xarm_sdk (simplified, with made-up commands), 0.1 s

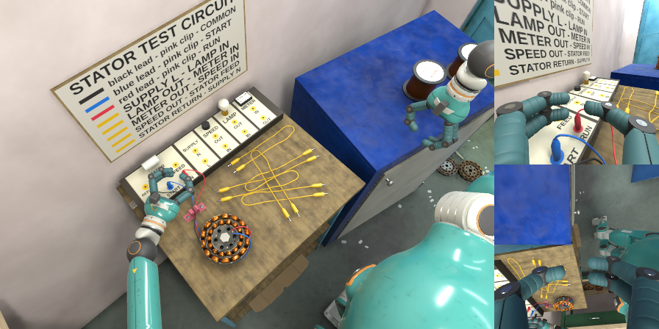R 264 -369 213, 6 25 -97, -97 23 0, 29, tips 0 -24 129, 12 22 130, -12 22 130. L 701 83 104, 45 -89 -3, -89 -45 -8, 18, tips 0 18 130, 12 -17 131, -12 -17 131. Base. Camera 253 241 942, 34 -32 -88, -73 -68 -3
right.set_servo_cartesian([264.3, -368.6, 212.7, -180.0, 14.7, -103.1])
right.set_gripper_position(193)
right.move_thumb(0.0, -23.5, 129.5)
right.move_index(11.5, 22.2, 130.3)
right.move_middle(-11.5, 22.2, 130.3)
left.set_servo_cartesian([701.0, 82.5, 104.3, -112.9, -85.1, -130.4])
left.set_gripper_position(123)
left.move_thumb(0.0, 18.2, 129.7)
left.move_index(11.5, -17.0, 131.0)
left.move_middle(-11.5, -17.3, 130.5)
base.move(0.0, 0.0, 0.0)

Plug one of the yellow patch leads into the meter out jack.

right.set_servo_cartesian([264.4, -368.4, 212.6, -180.0, 14.7, -103.1])
right.set_gripper_position(197)
right.move_thumb(0.0, -24.1, 129.3)
right.move_index(11.5, 22.5, 130.5)
right.move_middle(-11.5, 22.5, 130.5)
left.set_servo_cartesian([698.7, 85.7, 106.0, -112.2, -85.2, -131.3])
left.set_gripper_position(124)
left.move_thumb(0.0, 18.6, 130.1)
left.move_index(11.5, -16.9, 131.1)
left.move_middle(-11.5, -17.8, 130.5)
base.move(-0.1, 0.0, 0.0)
